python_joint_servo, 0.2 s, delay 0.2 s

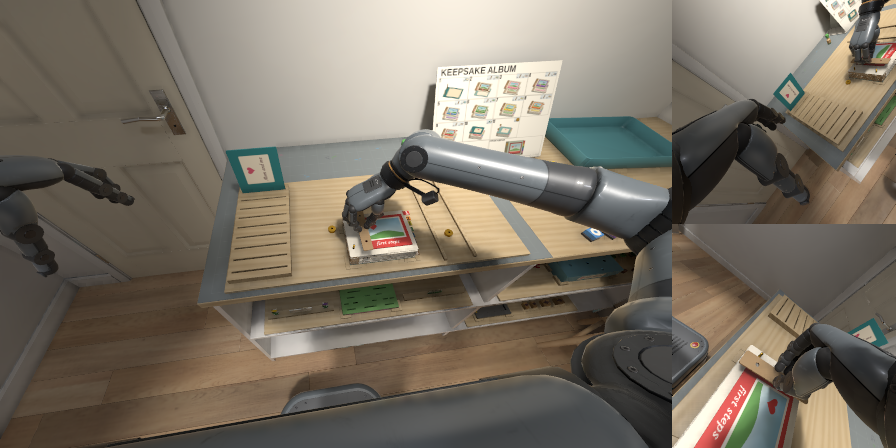R joints 49 70 -54 118 103 -57 -41, 488 -125 91, -1 0 -100, 1 100 0, 6, tips 16 34 124, 24 55 124, 6 58 125, -14 43 56. L joints 67 146 -64 136 -48 46 164, 373 294 307, 0 1 -100, -94 34 0, 96, tips 17 13 122, 29 -106 123, 6 -107 125, -18 -107 121. Torso joints 676. Base. Head -8 52. Camera 125 -10 574, 61 -9 -79, -14 -99 0
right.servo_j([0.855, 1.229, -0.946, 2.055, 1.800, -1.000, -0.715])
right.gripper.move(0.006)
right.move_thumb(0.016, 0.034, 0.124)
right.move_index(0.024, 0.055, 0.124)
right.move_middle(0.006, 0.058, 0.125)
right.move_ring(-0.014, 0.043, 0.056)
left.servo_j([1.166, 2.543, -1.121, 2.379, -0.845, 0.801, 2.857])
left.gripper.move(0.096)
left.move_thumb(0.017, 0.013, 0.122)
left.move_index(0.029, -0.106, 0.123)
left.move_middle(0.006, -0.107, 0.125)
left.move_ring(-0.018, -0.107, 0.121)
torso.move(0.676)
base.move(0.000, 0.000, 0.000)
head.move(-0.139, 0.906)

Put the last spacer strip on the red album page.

right.servo_j([0.869, 1.177, -0.968, 2.064, 1.737, -0.974, -0.649])
right.gripper.move(0.000)
right.move_thumb(0.018, 0.046, 0.120)
right.move_index(0.024, 0.051, 0.123)
right.move_middle(0.006, 0.052, 0.123)
right.move_ring(-0.013, 0.043, 0.056)
